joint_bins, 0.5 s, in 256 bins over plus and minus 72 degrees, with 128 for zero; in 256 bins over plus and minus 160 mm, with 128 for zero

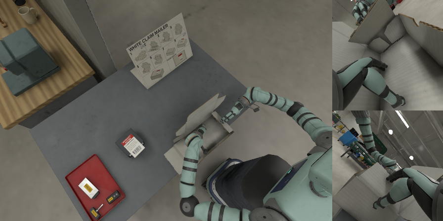R joints 43 43 -23 104 126 -67 -34, 483 -60 903, 4 61 -79, 5 79 61, 67, tips 13 3 106, 18 80 107, 3 84 106. L joints 58 47 -44 99 100 -73 -4, 523 90 813, 2 -3 -100, -28 96 -3, 81, tips 14 9 102, 18 -89 104, 3 -89 105. Torso joints 174. Base. Camera 462 416 1887, 27 -24 -93, -65 -76 0

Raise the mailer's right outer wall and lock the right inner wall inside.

130 124 122 126 119 131 130 255 128 104 124 129 141 124 128 132 126 128 128 128 128 128 128 128 223 128 128 128 128 128 128 128 127 128 128 128 128 128
